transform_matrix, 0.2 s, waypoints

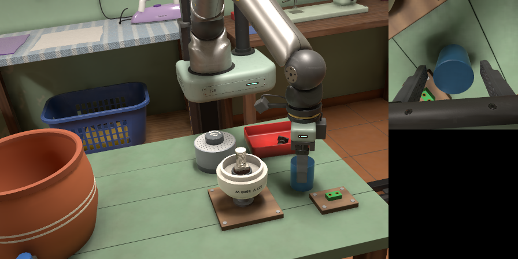R 653 59 51, 0 0 -100, -90 43 0, 74. Camera 1325 -263 551, -87 12 -47, 19 98 -10
matrix: -0.429 -0.903 0.004 0.653 -0.903 0.429 -0.002 0.059 0.000 -0.004 -1.000 0.051; gripper: 0.074

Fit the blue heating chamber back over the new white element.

matrix: -0.429 -0.903 0.003 0.653 -0.903 0.429 -0.001 0.059 0.000 -0.004 -1.000 0.052; gripper: 0.034
